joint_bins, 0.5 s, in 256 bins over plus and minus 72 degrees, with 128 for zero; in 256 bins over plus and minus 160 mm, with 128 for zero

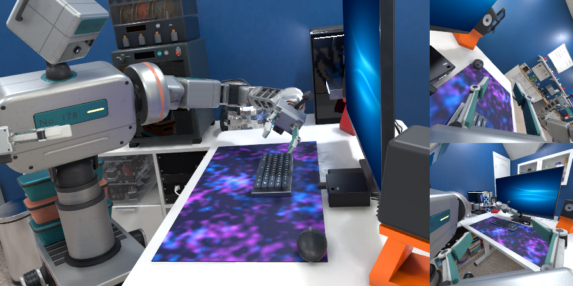R joints 43 26 0 142 -104 86 -47, 407 -78 288, 7 99 -7, 98 -6 17, 144. L joints -15 75 30 107 -41 50 -53, 589 421 164, 62 -77 -15, -55 -57 61, 66. Torso joints 170. Camera 1421 -294 504, -82 50 -29, 55 83 -12

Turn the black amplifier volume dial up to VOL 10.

128 128 128 128 128 128 128 255 184 128 61 131 148 71 145 49 129
